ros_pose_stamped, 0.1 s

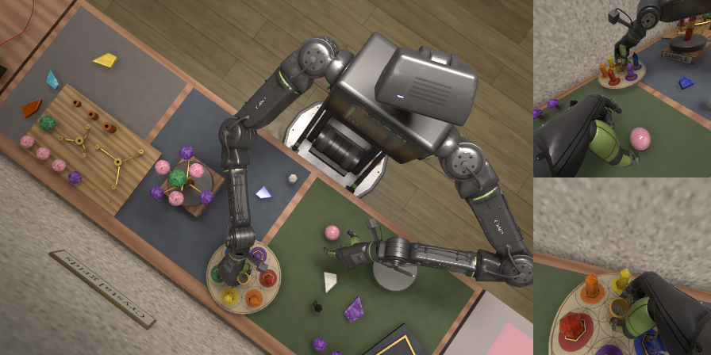R 654 -26 61, 7 42 -91, 99 -15 1, 22, tips 15 20 124, 15 68 125, 7 45 62, -11 43 56, -22 42 51. L 376 148 98, -13 -35 -93, -94 33 0, 55, tips 15 1 124, 16 -94 125, 6 -44 74, -10 -40 66, -21 -39 59. Base. Camera 443 -87 1452, -7 -5 -100, -60 80 0
right_pose: {position: {x: 0.6541, y: -0.0263, z: 0.0605}, orientation: {x: -0.740, y: -0.637, z: -0.167, w: 0.139}}
right_gripper: {position: 0.0219}
right_thumb: {thumb_x: 0.0152, thumb_y: 0.0198, thumb_z: 0.1241}
right_index: {index_x: 0.0153, index_y: 0.0680, index_z: 0.1252}
right_middle: {middle_x: 0.0068, middle_y: 0.0454, middle_z: 0.0624}
right_ring: {ring_x: -0.0106, ring_y: 0.0432, ring_z: 0.0557}
right_little: {little_x: -0.0221, little_y: 0.0419, little_z: 0.0510}
left_pose: {position: {x: 0.3763, y: 0.1477, z: 0.0983}, orientation: {x: 0.568, y: -0.801, z: 0.109, w: 0.156}}
left_gripper: {position: 0.0547}
left_thumb: {thumb_x: 0.0153, thumb_y: 0.0007, thumb_z: 0.1243}
left_index: {index_x: 0.0155, index_y: -0.0941, index_z: 0.1254}
left_middle: {middle_x: 0.0061, middle_y: -0.0439, middle_z: 0.0742}
left_ring: {ring_x: -0.0097, ring_y: -0.0401, ring_z: 0.0660}
left_little: {little_x: -0.0209, little_y: -0.0389, little_z: 0.0594}
base: {forward: 0.0000, left: 0.0000, turn_left: 0.000}

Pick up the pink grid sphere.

right_pose: {position: {x: 0.6535, y: -0.0269, z: 0.0591}, orientation: {x: -0.741, y: -0.637, z: -0.162, w: 0.135}}
right_gripper: {position: 0.0068}
right_thumb: {thumb_x: 0.0168, thumb_y: 0.0344, thumb_z: 0.1212}
right_index: {index_x: 0.0170, index_y: 0.0539, index_z: 0.1216}
right_middle: {middle_x: 0.0068, middle_y: 0.0454, middle_z: 0.0623}
right_ring: {ring_x: -0.0103, ring_y: 0.0430, ring_z: 0.0557}
right_little: {little_x: -0.0215, little_y: 0.0415, little_z: 0.0511}
left_pose: {position: {x: 0.3745, y: 0.1478, z: 0.0932}, orientation: {x: 0.568, y: -0.801, z: 0.109, w: 0.153}}
left_gripper: {position: 0.0488}
left_thumb: {thumb_x: 0.0153, thumb_y: -0.0053, thumb_z: 0.1243}
left_index: {index_x: 0.0155, index_y: -0.0891, index_z: 0.1254}
left_middle: {middle_x: 0.0058, middle_y: -0.0440, middle_z: 0.0735}
left_ring: {ring_x: -0.0099, ring_y: -0.0400, ring_z: 0.0651}
left_little: {little_x: -0.0206, little_y: -0.0389, little_z: 0.0596}
base: {forward: 0.0000, left: -0.0001, turn_left: 0.000}
